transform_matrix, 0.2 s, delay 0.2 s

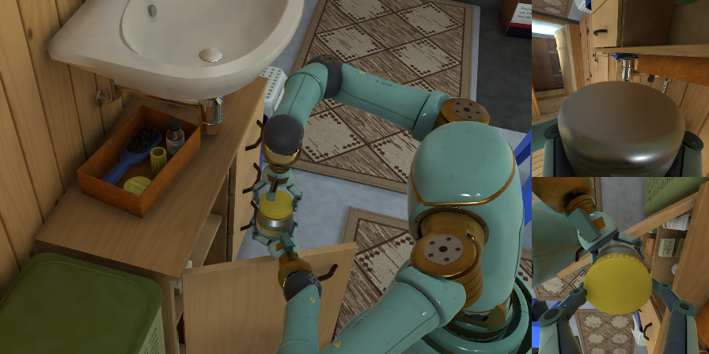R 408 30 365, 0 -1 -100, 100 8 0, 55, tips 0 -35 96, 0 31 97. L 416 13 302, 56 -83 0, 83 56 0, 47, tips 0 31 95, 0 -27 95. Camera 283 780 1214, 13 -68 -72, -96 -26 7
right matrix: -0.080 0.997 -0.001 0.408 0.997 0.080 -0.005 0.030 -0.005 -0.002 -1.000 0.365; gripper: 0.055; thumb: 0.000 -0.035 0.096; index: 0.000 0.031 0.097
left matrix: -0.001 0.831 0.557 0.416 0.004 0.557 -0.831 0.013 -1.000 0.001 -0.005 0.302; gripper: 0.047; thumb: 0.000 0.031 0.095; index: 0.000 -0.027 0.095

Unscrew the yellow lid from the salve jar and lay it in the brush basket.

right matrix: -0.815 0.580 0.002 0.405 0.580 0.815 -0.006 0.031 -0.005 -0.004 -1.000 0.367; gripper: 0.040; thumb: 0.000 0.008 0.079; index: 0.000 -0.021 0.058
left matrix: 0.002 0.834 0.552 0.416 0.005 0.552 -0.834 0.013 -1.000 0.004 -0.003 0.302; gripper: 0.032; thumb: 0.000 -0.005 0.083; index: 0.000 0.021 0.061
